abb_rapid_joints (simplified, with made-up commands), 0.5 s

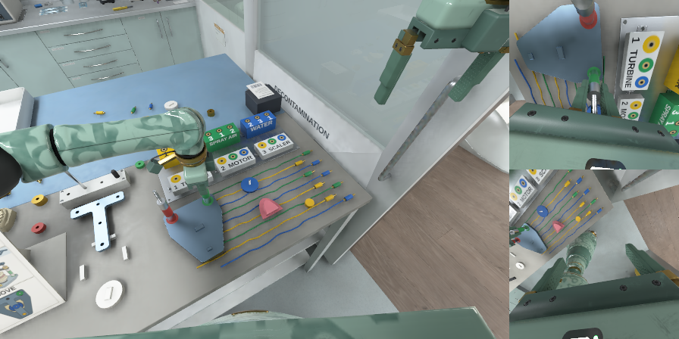R joints 133 56 -108 110 158 -121 94, 387 -276 406, 0 0 -100, 0 -100 0, 110. L joints 77 28 -94 93 104 -96 -165, 451 115 96, 0 0 -100, 99 16 0, 22. Torso joints 461. Base. Head -4 51. Camera 107 -5 592, 62 -4 -78, -6 -100 0
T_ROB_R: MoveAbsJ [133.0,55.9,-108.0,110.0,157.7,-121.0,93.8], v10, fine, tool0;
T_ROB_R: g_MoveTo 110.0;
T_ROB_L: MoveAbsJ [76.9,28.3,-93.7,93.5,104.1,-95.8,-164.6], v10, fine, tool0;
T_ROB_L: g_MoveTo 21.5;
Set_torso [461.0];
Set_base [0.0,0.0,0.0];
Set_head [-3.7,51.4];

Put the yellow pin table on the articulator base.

T_ROB_R: MoveAbsJ [131.9,56.0,-107.9,110.6,156.3,-119.9,93.6], v10, fine, tool0;
T_ROB_R: g_MoveTo 70.0;
T_ROB_L: MoveAbsJ [77.5,28.6,-93.6,94.4,104.3,-96.1,-164.4], v10, fine, tool0;
T_ROB_L: g_MoveTo 31.6;
Set_base [-0.1,0.0,0.0];
